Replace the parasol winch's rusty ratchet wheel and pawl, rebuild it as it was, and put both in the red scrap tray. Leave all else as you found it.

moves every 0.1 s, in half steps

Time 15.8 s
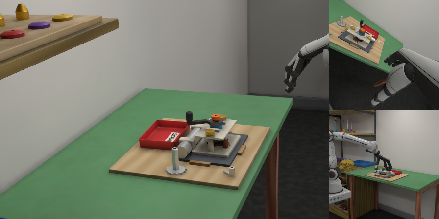C520 R614625620501600501416500554136t521485675i530648677m506649678r482650673l460647646e672538510

hold
B505500500
B518500500
B533500500
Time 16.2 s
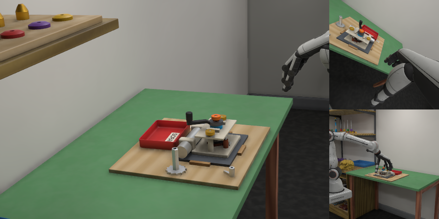C520 R611624623500600501416500554136t521484675i530648677m506649678r482650673l460647646e670538512

R495502503 B545500500
B550500500
B547499500
B537499500
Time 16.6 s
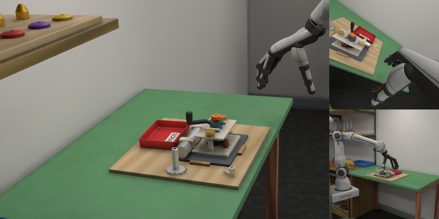C520 R594625633501600500416500554136t521484675i530648677m506649678r482650673l460647646e653538523

B522500500
hold
hold
hold
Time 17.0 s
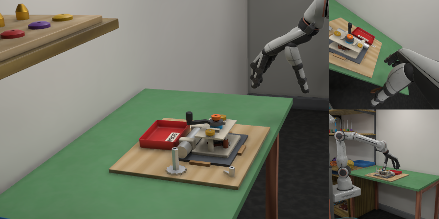C520 R590624636501600501416500554136t521484675i530649677m506649678r482650673l460647646e648538526

hold
hold
hold
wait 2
Ri501500500r500491501l500499501
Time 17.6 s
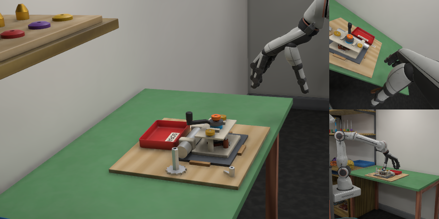C520 R590624636501600501416500554136t521484675i530649677m506649678r482649673l460647646e648538526

Ri502500500m502500500r500454496l502475509
Ri503500500m503500500r502415462l507431500
Rr503426433l510414462
Rr503464432l506444435
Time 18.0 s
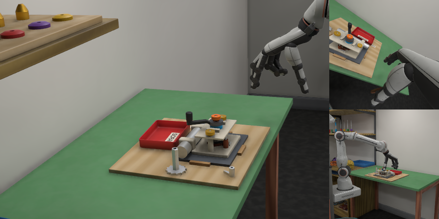C520 R590624636501600501416500554136t521484675i533648677m508649678r485559618l469560626e648538526

Rr501493463l502483448
Rr501499488l500500475
Rr500500497l501500493
R496492499t500505501i501492501m500495500r500501498l501500496
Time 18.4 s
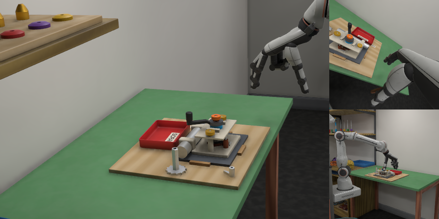C520 R590624636501600501416500554136t521484675i533648677m509649678r486557595l469555587e648538526

R487478496500496500500t500510501i501487501m500489500
R468462488500492500500t500512501i500487500m500488500r500500499
R443454481500490500500t500513500i500489500m500488500
R423454477499488502500t500512500i500488500m500488500
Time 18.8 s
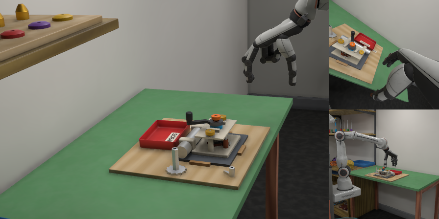C520 R580616633501600501413500548110t522501677i534630678m508633678r486557594l470555585e648538526

R416466475499486502500t500512500i500488500m501488500
R419480476498488501500t500513500i500488500m501488500
R433490480499490502500t500512500i500488500m500488500
R450498485499492502500t500511500i500488500m500488500
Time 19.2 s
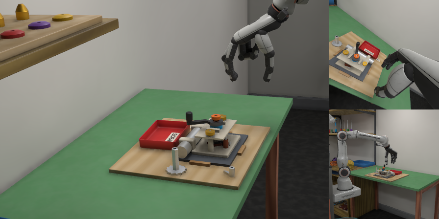C520 R564612628501600500409501541078t522516677i534613678m509617678r486557594l470555585e647537530

R466498488t500510500i500488500m500488500
R479500494499498502500t500510500i500488500m500488500
Rt500509500i500488500m500488500
Rt500509500i500495500m500488500
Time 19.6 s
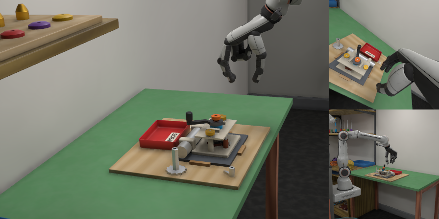C520 R560612627501600500408501539050t522528677i534598678m509601678r486557594l470555585e646537532

Rt500510500i500494500m500495500
Rt500509500m500495500
Rt500501499m500498499r500500499l500500499
Rt499500500m500498500r500500499
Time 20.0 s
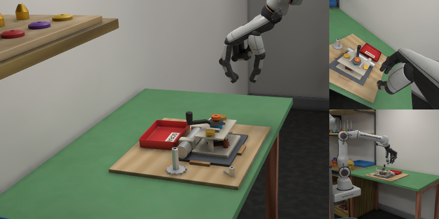C520 R560612627500600500408500539037t522536676i534594678m509595677r486557593l470555585e646537532

R502498499t499500500i500499500r500501500
Rt500505500i500498500m500498500r500500499l501500499
Rt500503500i500501500m500499500r500500501l501500500
R502498501t501502500i500499500m500498500r500499500
Ri500501500m500500501r500500501
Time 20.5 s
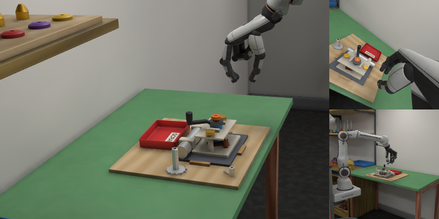C520 R560612627500600500408500539033t521539676i534593678m509594678r486557593l470555584e646537532

Rm500501500
Rm500501500
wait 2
R491506489500520500500
R480512477500540500500
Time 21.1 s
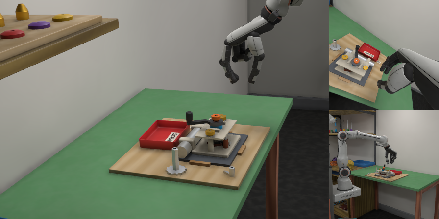C520 R559613626500600499412501548034t522539676i534594678m509594678r486557594l470555585e647537531

R477514472500544500500
R479512473502542501500
R478512475502540499500
R478512475502540499500t499500500
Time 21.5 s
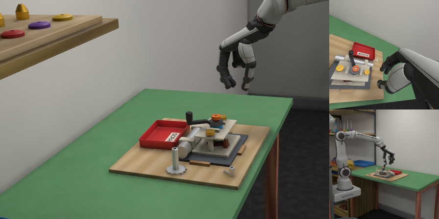C520 R555616621500600499429500571034t522539676i534594678m509594678r486557594l470555585e651538527

R478512477500542500500
R478512477500542500500
R476514476501544498500
R476514474501546498500
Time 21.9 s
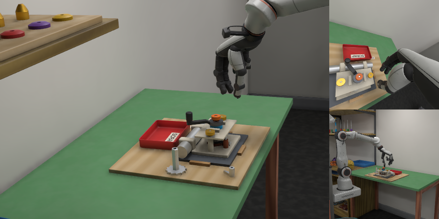C520 R549619615500600500460500592034t521539676i534594678m509594678r486557594l470555585e650537528

R473516471500552500500
R470516468500556500500
R470520468501558498500
R470520468499556498500
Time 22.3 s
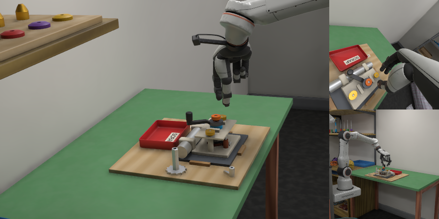C520 R543622610499600501496499600034t521539676i534594678m509594678r486557594l470555585e642537534

R470520466499558498500
R470520466499556498500
R475518472499550498500
R481516478496538499500
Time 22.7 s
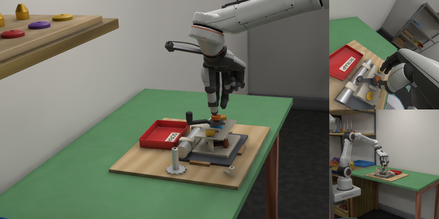C520 R536626603500600502540498592034t521539676i534594678m509594678r486557594l470555585e625540538

R489510486496522499500
hold
hold
R504498499
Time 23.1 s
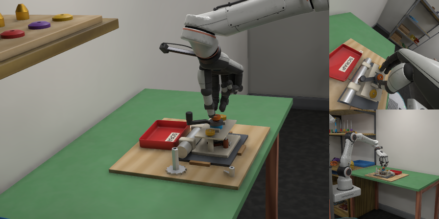C520 R535627602500600501546499589034t521539676i534594678m509594678r486557594l470555585e621541539

hold
hold
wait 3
R502510501
R502522501
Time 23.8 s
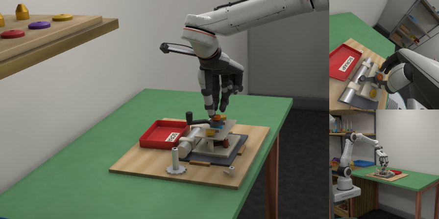C520 R535628602500600500545500589034t521539676i534594678m509594678r486557594l470555585e621541539

R502524501
R504516499
hold
R502500501
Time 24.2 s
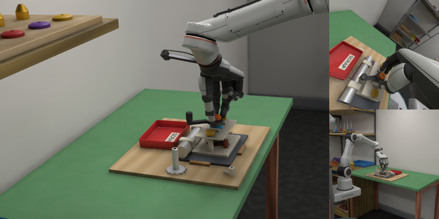C520 R536632602500600500545500589034t521539676i534594678m509594678r486557594l470555585e620542540

hold
hold
Rt500502500i500497500m500497500
Rt500504500i500494500m500495500
Rt500504500m500494500
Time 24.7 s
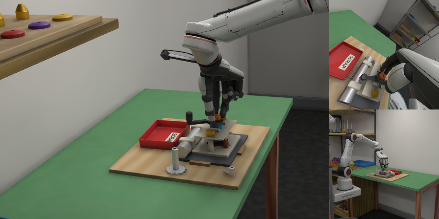C520 R536632602500600500545500589029t521541676i534591678m509591678r486557594l470555585e620542540

Rt500504500i500494500m500494500
Rt500504500i500494500m500494500
Rt500504500i500494500m500499500
Rt501506498i499496498m500496498r500500499
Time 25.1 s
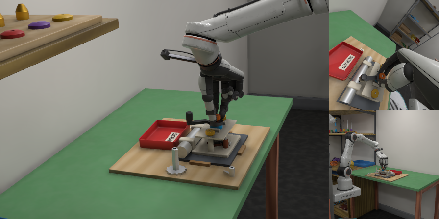C520 R536632602500600500545500589020t521544677i534585679m509587679r486557594l470555585e620542540

Rt502521493i498490496m499489495r500501496l500501497
Rt504534487i497483493m499483492r500500496l501500496
Rt502526491i498486495m499486494r500500496l501501496
R502498499500496500500t502526491i497486495m499486494r500500496l501501496
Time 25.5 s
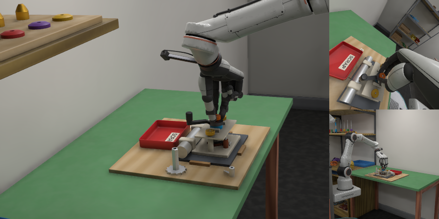C520 R536632602500600500545499589017t522547676i534584678m509586678r486557589l470556580e620542540

R502496499499480502500t502530489i497484494m499484493r500500496
R502496499499464502500t503533487i496482493m499482492r500501496l500501497
R502496499500456500500t503537485i496480492m499481491r500501496l500501497
R502496499500454500500r499501496l500501497
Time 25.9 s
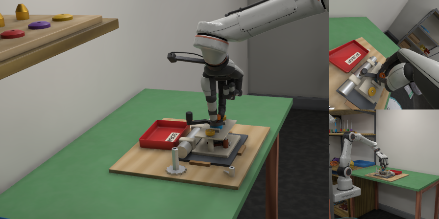C520 R536632602501600500525500597016t525547676i534585678m508584677r486558584l470558576e626540538

R502496501499452502500t500537485i497478492m500484492r499501496l500501497
R502496501499452502500t497534486i497479492m501486493l500501497
R502496501501454502500t496534486r500502498l500501498
R502496501501454502500t495535485i495480492m500485493
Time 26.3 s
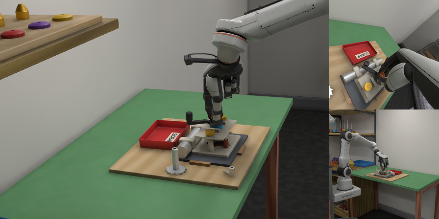C520 R536632602501600500485500599014t527548676i535584678m508582677r486559580l469559573e637538535

R500496500499454502500r500502499
R500496500499456502500i495479492m500486493
R500494500501472502500
Rt494535485
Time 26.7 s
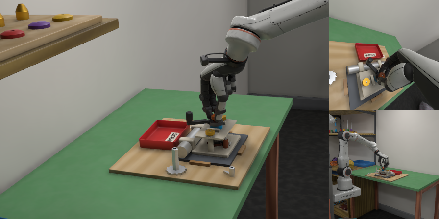C520 R536632602501600500461500592014t527548676i534585678m508582677r486561580l469559572e643537533

hold
hold
R500494500t497518494i498489497m500493497
R500492500498504499500t501500500i500500501m500499500
